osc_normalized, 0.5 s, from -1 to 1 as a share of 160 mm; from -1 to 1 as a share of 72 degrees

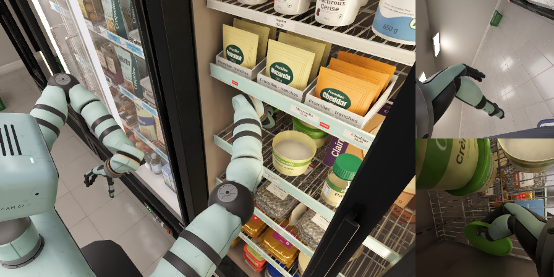R 778 -18 1112, 89 42 -19, 0 -42 -91, 0, tips 13 33 104, 17 44 105, 4 44 106. L 242 261 947, -42 0 -91, 32 -93 -15, 80, tips 13 7 104, 17 -86 105, 3 -85 105. Camera 162 -391 1660, 48 55 -69, 72 -69 -5

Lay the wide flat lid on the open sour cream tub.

[-0.076, -0.060, 0.011, 0.052, -0.039, -0.020, 1.00, 0.000, 0.000, 0.000, 0.000, 0.000, 0.000, 0.000, 0.000, 0.000, 0.000, 0.002, -0.001, 0.000, 0.000, 0.000, -0.98, 0.000, 0.000, 0.000, 0.000, 0.000, 0.000, 0.000, 0.000, 0.000]
